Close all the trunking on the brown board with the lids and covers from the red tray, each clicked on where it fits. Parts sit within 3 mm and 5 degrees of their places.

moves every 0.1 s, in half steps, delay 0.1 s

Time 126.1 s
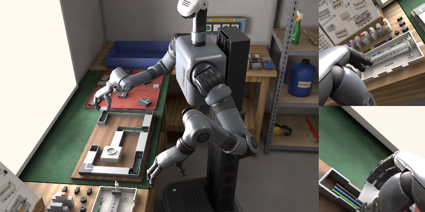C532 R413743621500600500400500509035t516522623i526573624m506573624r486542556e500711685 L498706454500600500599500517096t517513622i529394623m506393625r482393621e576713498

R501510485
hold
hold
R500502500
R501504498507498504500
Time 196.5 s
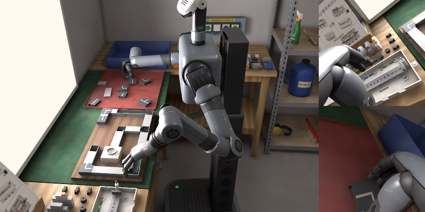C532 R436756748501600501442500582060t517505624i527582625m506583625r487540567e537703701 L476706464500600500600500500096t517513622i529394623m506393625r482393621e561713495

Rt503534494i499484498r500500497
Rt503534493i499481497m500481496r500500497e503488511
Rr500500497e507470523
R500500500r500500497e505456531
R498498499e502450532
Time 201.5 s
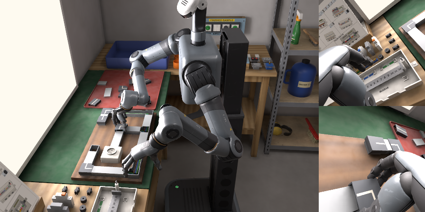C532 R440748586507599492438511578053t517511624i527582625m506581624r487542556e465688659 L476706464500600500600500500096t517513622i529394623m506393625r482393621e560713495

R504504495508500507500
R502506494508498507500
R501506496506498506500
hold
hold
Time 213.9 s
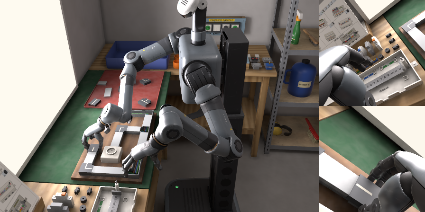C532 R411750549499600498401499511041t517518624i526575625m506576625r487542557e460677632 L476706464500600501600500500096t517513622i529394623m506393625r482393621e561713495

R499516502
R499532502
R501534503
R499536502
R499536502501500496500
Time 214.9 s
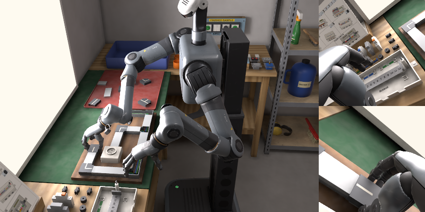C532 R411751549498600498401498511041t517517623i526574624m506575624r487542557e460678632 L476706464500600500600500500096t517513622i529394623m506393625r482393621e561713495

R502494501
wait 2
R499498502t501518497i499491499m500492498
R499500502t500499500i500499500m500499500
Ri500501500m500501500
Rt500499500i500502500m500502500
R502498501t500499500i500502500m500502500
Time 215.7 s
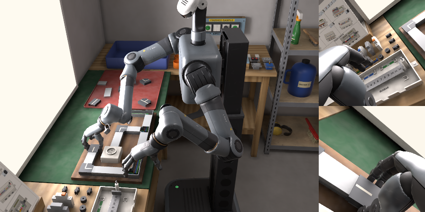C532 R411751549499600498401499511044t517515624i526576625m506576624r487542557e460678632 L476706464500600500600500500096t517513622i529394623m506393625r482393621e561713495

R502494501t500498500i500503500m500503500
R502476501t500496500i500504500m500504500r500499504
R499458504500498500500t500498500r500498506e488474511
R488446517502490501500t500500499i500501500m500501500r500499507e483464526
R479446535502484501500t500501500r500499506e484466550
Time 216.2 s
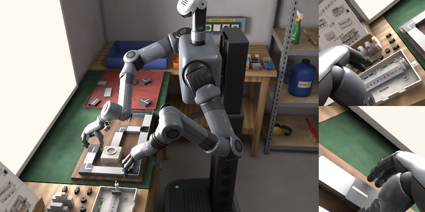C532 R411746549499600498401499511052t517512624i527580625m506580624r487541560e459675634 L476706464500600501600500500096t517513622i529394623m506393625r482393621e561713495

R470464549503480499500t500501500r500500504e488472559
R466486556503480499500e493482556
R469496551502488501500e498488547
R477500539500496500500e500492534
R488500519500498500500
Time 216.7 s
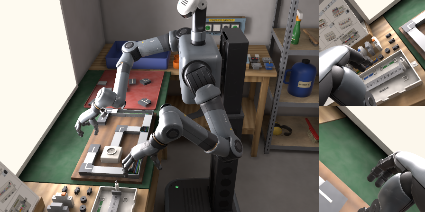C532 R403738562499600500400499496051t517513624i527580625m506580624r487540566e456669648 L476706464500600500600500500096t517513622i529394623m506393625r482393621e560713495

R496500505
hold
hold
R499500502 B500500497
B500500487
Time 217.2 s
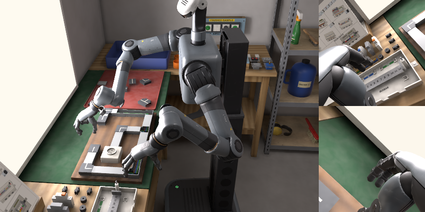C532 R402738564499600500400499495051t517513624i527580625m506580624r487540566e456668650 L476706464500600501600500500096t517513622i529394623m506393625r482393621e561713495

B500500472
R499500504 L497500503 B500500455
B500500443
B500500435
R502500502 L500498502 B500500430
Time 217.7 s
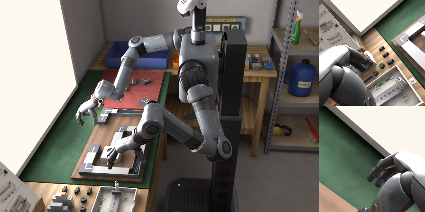C532 R400738586499600500400499509051t517513624i527580625m506580624r487540566e464668661 L458706476500600501599500486096t517513622i529394623m506393625r482393621e549713495

L500498500 B500500427
R502500500500502500500 B500500427
R500500502 B500500431
R500500500500500500500 B500500438
B500500448
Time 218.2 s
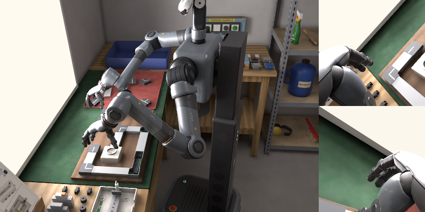C532 R404738626499600500407499536051t517513624i527580625m506580624r487540566e486668681 L431706505500600500592500460096t517513622i529394623m506393625r482393621e524713498

B500500461
L502500498 B500500475
R499500496 B500500489
R499500494 L503502495
hold
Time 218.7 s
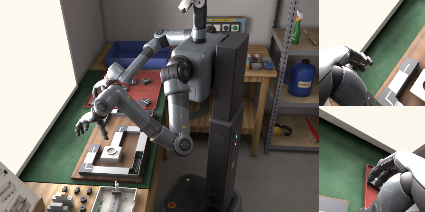C532 R409738641499600500411499545051t517513624i527580625m506580624r487540566e499668689 L423706518500600500587500451096t517513622i529394623m506393625r482393621e512713502

R500498500
hold
hold
hold
hold
R499500525500494500500
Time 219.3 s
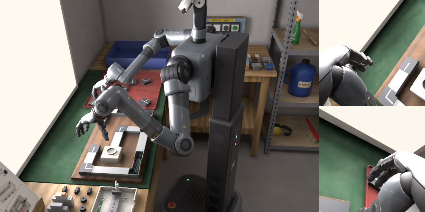C532 R409738641499600500411499545051t517513624i527580625m506580624r487540566e498668688 L424706517500600500587500451096t517513622i529394623m506393625r482393621e513713502

R499502551500488500500
R498504576500484500500
R497506591500478500500e537484549
R496506607500470500500e544478554
R497506619500466500500e550480553
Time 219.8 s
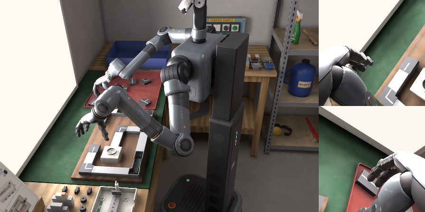C532 R408739655499600501406499534051t517513624i527580625m506580624r487540566e504666697 L424706517500600500587500451096t517513622i529394623m506393625r482393621e513713502

R496510624500466500500e544482542
R497516619500468500500e531482528
R497524601500472500500e517486515
R497530579500478500500
R497536554500488500500
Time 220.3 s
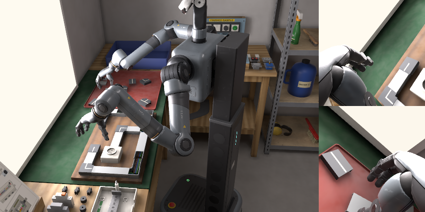C532 R408743687499600500400499504051t517513624i527580625m506580624r487540566e514661706 L424706517500600500587500451096t517513622i529394623m506393625r482393621e513713502

R499536531502494500500
R501524512
R501508504
hold
hold
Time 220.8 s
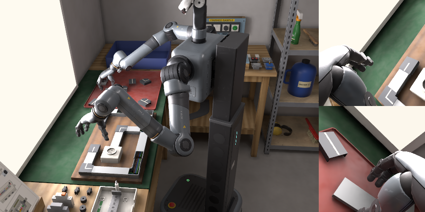C532 R407750695499600500400499498051t517513624i527580625m506580624r487540566e513664705 L423706517500600500587500451096t517513622i529394623m506393625r482393621e513713502

hold
hold
R498524502498502500500
R498544502
R500544500
R500530502500500498500
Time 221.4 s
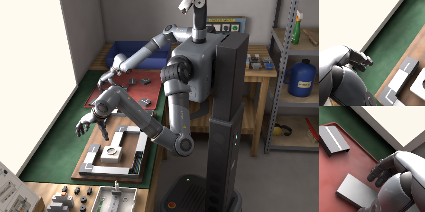C532 R407756695499600499400499499051t517513624i527580625m506580624r487540566e512667704 L424706517500600500587500451096t517513622i529394623m506393625r482393621e513713502

R500516500
Rt500501500
Rt500501500
hold
Rt501503500i500497500m500498500
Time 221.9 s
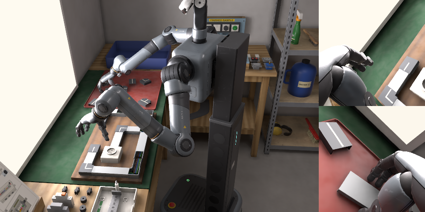C532 R407757695500600499400500499051t516512623i527580625m506580624r487540566e511669702 L424706517500600500587500451096t517513622i529394623m506393625r482393621e513713502

Rt500505500i500495500m500495500
hold
Ri500495500m500496500
Ri500495500m500496500
Rt501505500i500495500m500496500
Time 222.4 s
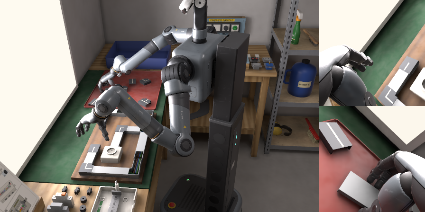C532 R407757695500600499400500499046t516513623i526576625m506575624r487540566e511669703 L424706517500600500587500451096t517513622i529394623m506393625r482393621e513713502

Rt501501500i500495500m500496500
Ri500495500m500496500
Ri500495500m500496500
Ri499494500m500496500
Rm500496500
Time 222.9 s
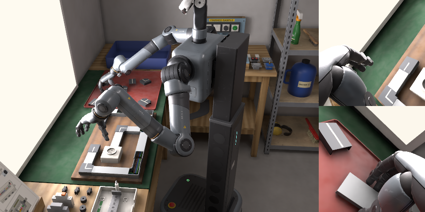C532 R407757695500600499400500499042t516512623i526572625m506569624r487540566e511669703 L424706517500600500587500451096t517513622i529394623m506393625r482393621e513713502

Ri499493499m500495500
Ri499493499m500501500
Ri499494500
Rt500508500i500497500m500496499
Rt501522497i499492498m500489497r500500498
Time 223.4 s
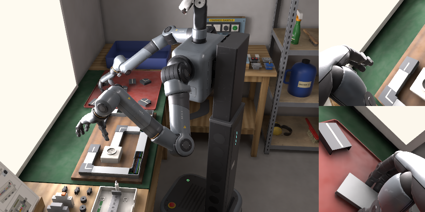C532 R407757695500600499400500499039t517512623i525567625m506568625r487540566e511669703 L424706517500600500587500451096t517513622i529394623m506393625r482393621e513713502

Rt503534492i499486495m500484494r500500497
Rt503537490i499484494m500485493
R502508502t503538490i499483494m500483493r500500497
R500488500500498500500r500500497
R502462498500496500500e507468513
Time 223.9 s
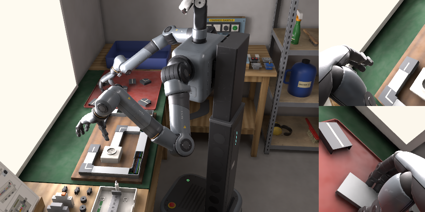C532 R407757695500600499400500499035t516514623i525566624m506566624r487540562e511669703 L424706517500600500587500451096t517513622i529394623m506393625r482393621e513713502

R513434483500482502500t504537490r500500497e515448523
R530426459502468500500e522438526
R551440432502456500500e528446527
R565460412500446498500t505537490r500501498e527456523
R571482401500440498500e522470516
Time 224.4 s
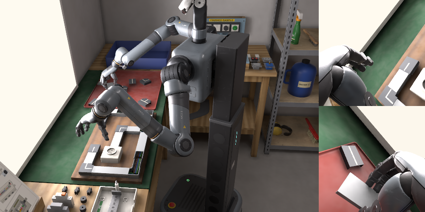C532 R415742684500600500404500472035t515514623i525566624m506566625r487540559e516657708 L424706517500600500587500451096t517513622i529394623m506393625r482393621e512713502

R572494397500436498500e512484510
R576502396500434498500r500501499e508496507
R576502396500434498500e503504503
R576502396500436498500e498514498
R573500394500436498500e490516494
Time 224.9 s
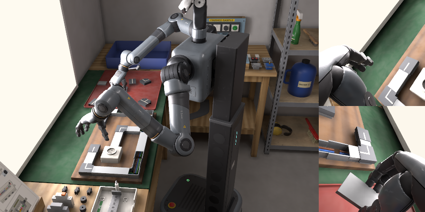C532 R434741657500600500436500424035t516514623i525566624m506566625r487542557e520653711 L424706517500600500587500451096t517513622i529394623m506393625r482393621e513712502

R574502396500440498500e483516489
R570504399500444498500e479512486
R563508411500454498500e476516483
R550510428500464500500e478512484
R540518446500478500500e480514484
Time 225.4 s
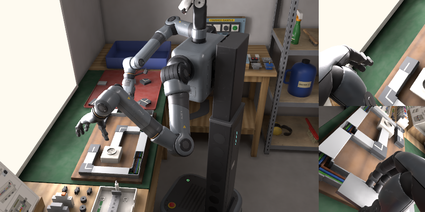C532 R452742631500600501480501402035t516515623i525566624m506566625r487542557e516656708 L423706517500600500587500451096t517513622i529394623m506393625r482393621e513713502

R527522463500490498500e488510490
R514516481
hold
hold
hold
R502504502495494503500
